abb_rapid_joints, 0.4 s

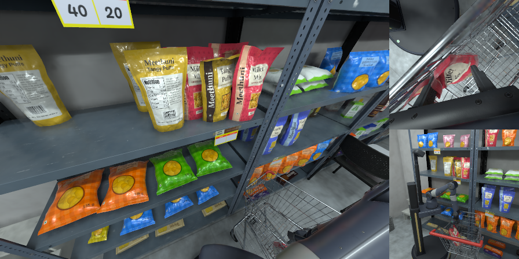R joints 53 67 99 0 21 -154, 270 -276 708, -8 10 -99, 98 20 -6, 67. Torso joints 541. Base. Head 13 38. Camera 25 172 1581, 77 18 -61, 23 -97 0
MoveAbsJ [52.6,67.4,99.0,-0.1,20.6,-153.8], vmax, fine, tool0;
g_MoveTo 66.5;
Set_torso [541.4];
Set_base [0.0,0.0,0.0];
Set_head [13.5,37.6];

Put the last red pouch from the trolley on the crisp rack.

MoveAbsJ [52.4,68.5,97.8,-0.2,21.5,-152.2], vmax, fine, tool0;
g_MoveTo 66.4;
Set_head [13.3,37.6];
